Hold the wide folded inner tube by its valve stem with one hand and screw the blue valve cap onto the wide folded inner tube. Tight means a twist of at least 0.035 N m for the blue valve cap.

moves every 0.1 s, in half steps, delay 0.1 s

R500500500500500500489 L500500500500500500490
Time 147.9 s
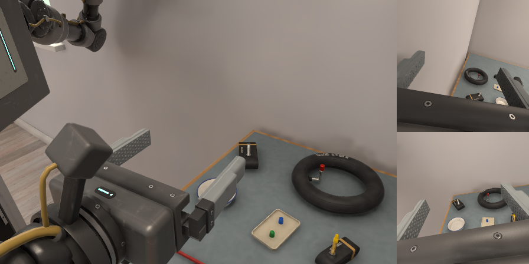C531 R492542315552507585585501448110e398560242 L476514485588507454453503412110e389558543

R506508508498502504500 L504512492500502500500
R518520518492506510477 L512530478500504502480
R532534532486510516500 L524554460502508504500
R541546545482512522480 L535572448502512504484
R547554553480514526500 L537584440502514504500
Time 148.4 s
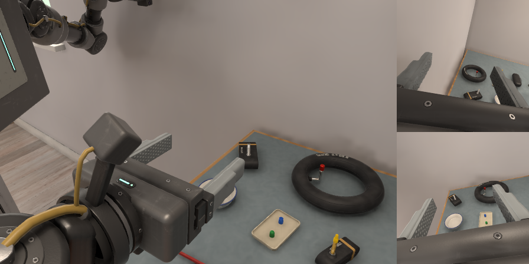C531 R496547319555517582583504444080e402559243 L479521480586509450450503413083e389560542

R549556553478516526488 L537588436502514504490
R547556553478518526500 L537590434504514504500
R547556551478518526489 L539590434504514504490
R545556551478516528500 L539588436502512504500
R545556551476516528488 L537590436502512504490
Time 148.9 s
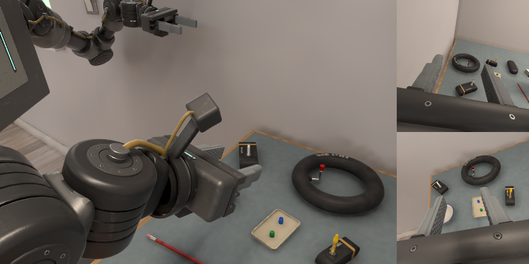C531 R510562334558546567571511431053e424557255 L490545462579514440439503421060e396573534

R545556553476516528500 L537590434502514504500
R545554553478516526489 L537590434504514506490
R543554551478516526500 L537588436504514506500
R541554549478516526500e573456579 L537588436502514504500
R539552544478518526500e569438577 L537588436502514504500
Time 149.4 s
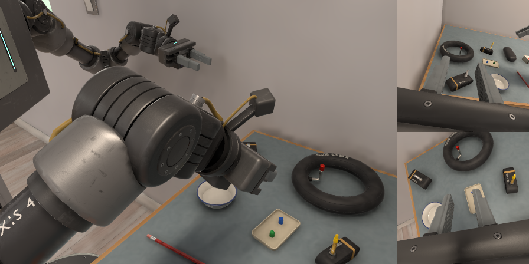C531 R520575345553568550560512421030e441552270 L499565448572518433431502427040e404584524

R538550540478518528500e565426581 L537588434502514506500
R532550536478516528500e559430589 L539588436504514506500
R530550532478516526500e551442597 L539586438504512504500
R526560528478516526500e545452607 L539586436502510504500
R526574526478516526500e535470616 L541586436502510504500
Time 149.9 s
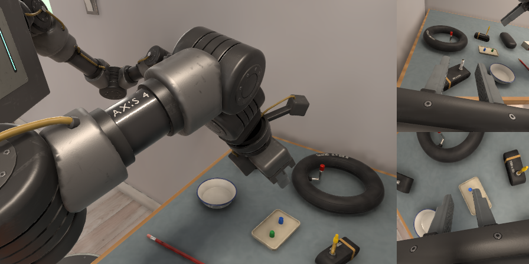C531 R529588355541587529545508411030e456536291 L508587432563522425423501436040e412595509

R520580518478516524500 L539580442502508502500
R512574508482514520500 L535566452502506502500
R504556500486510516500 L524548464502504502500
R500538498490506512500 L514530476
R500518498494504506500 L506516488
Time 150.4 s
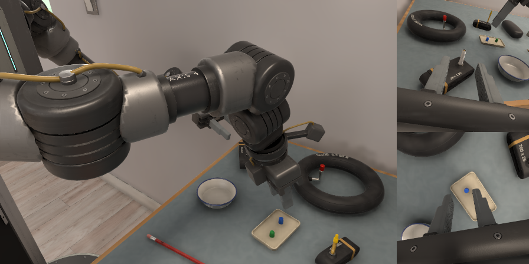C531 R532606358525596510534501406030e463533322 L517604419557524422419500441040e420601495

R500506500
hold
hold
hold
R500516500500500500494 L508506488500500500497
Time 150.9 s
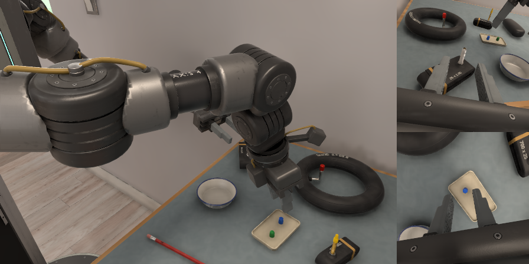C531 R532607358525597509533500406030e463533324 L517605418558524422419500441040e420601495

R500530498500500500489 L516514474500500500494
R502542498 L524518462
R506544498 L528520460500500500497
R504538500 L524514466500500500500
R502526502 L516512476500500500497
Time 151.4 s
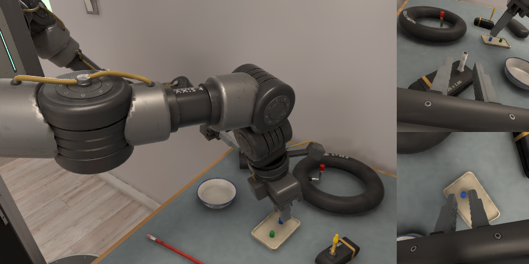C531 R533616357524597509533500406019e462538327 L523609410557524422419500441031e426601488

R502516500 L510506486
R500510500 L506504492
hold
hold
hold
